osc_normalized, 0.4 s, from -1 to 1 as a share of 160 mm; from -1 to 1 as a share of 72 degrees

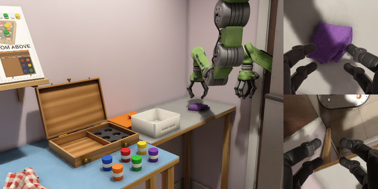R 291 -128 110, 0 0 -100, 8 100 0, 29, tips 18 -22 147, 18 22 146, -18 23 146, -18 -22 146. L 493 50 88, -1 0 -100, 74 67 -1, 48, tips 18 33 147, 18 -31 147, -18 -32 147, -18 32 147. Base. Camera -759 970 473, 89 -39 -24, -41 -91 -3

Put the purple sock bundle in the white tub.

[0.000, 0.000, 0.000, 0.000, 0.000, 0.000, 0.55, 0.000, 0.000, 0.000, 0.000, 0.000, 0.000, 0.000, 0.000, 0.000, 0.000, 0.000, 0.000, 0.018, 0.122, 0.006, -0.003, -0.006, -0.472, -0.57, 0.000, 0.122, 0.001, 0.000, -0.124, 0.002, 0.000, -0.123, 0.002, 0.000, 0.132, 0.002, 0.000, 0.000, 0.000]
